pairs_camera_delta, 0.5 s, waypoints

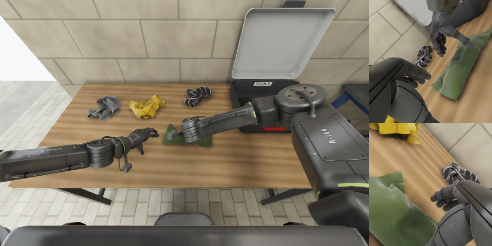R 9 46 658, 0 57 82, -6 -82 57, 81, tips 13 -10 103, 18 89 104, 3 89 105, -11 90 102, -24 87 86. L -149 88 581, 20 38 90, -58 79 -20, 81, tips 13 10 103, 18 -87 105, 3 -90 105, -10 -90 102, -23 -86 87. Base. Head 0 52. Camera 603, 0 -61 -79

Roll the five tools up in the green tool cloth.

R: position x=+46 y=-11 z=-17 rotation rx=+0.0 ry=-6.1 rz=-7.9 thumb thumb_x=+0 thumb_y=+0 thumb_z=+0 index index_x=+0 index_y=+0 index_z=+0 middle middle_x=+0 middle_y=+1 middle_z=+0 ring ring_x=+0 ring_y=+0 ring_z=+0 little little_x=+0 little_y=+1 little_z=+0 | L: position x=+66 y=-41 z=+41 rotation rx=-11.6 ry=-15.1 rz=-7.5 thumb thumb_x=+0 thumb_y=+0 thumb_z=+0 index index_x=+0 index_y=-2 index_z=-1 middle middle_x=+0 middle_y=+0 middle_z=+0 ring ring_x=+0 ring_y=+0 ring_z=+0 little little_x=+0 little_y=-2 little_z=-1 | base forward=+0 left=+0 turn_left=+0.0
